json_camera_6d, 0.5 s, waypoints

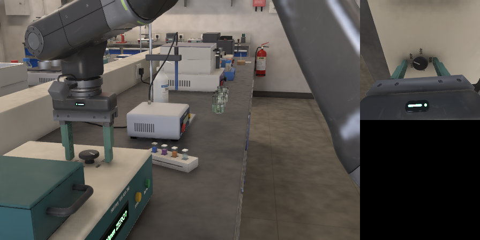R -178 67 722, 0 96 27, -99 -4 14, 69. Camera 1250, 0 -96 -27
{"arm": {"position": [-0.178, 0.067, 0.722], "rotation": [-0.142, 0.272, -0.952, -0.990, -0.037, 0.137], "gripper": 0.069}}

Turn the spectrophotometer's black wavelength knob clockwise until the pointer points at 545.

{"arm": {"position": [-0.178, 0.067, 0.722], "rotation": [-0.133, 0.272, -0.953, -0.991, -0.036, 0.129], "gripper": 0.001}}
